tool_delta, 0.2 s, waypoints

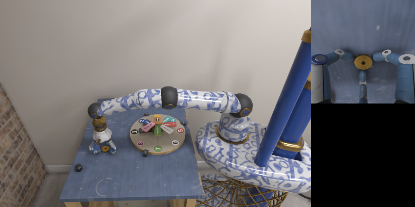R -273 783 704, 0 100 0, -84 0 54, 50, tips 0 -33 133, 28 17 133, -29 16 133. Base. Camera 784, -1 58 82, 100 2 0

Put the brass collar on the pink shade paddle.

R500500505500500500485t500510500i491495500m509495500 B500500500
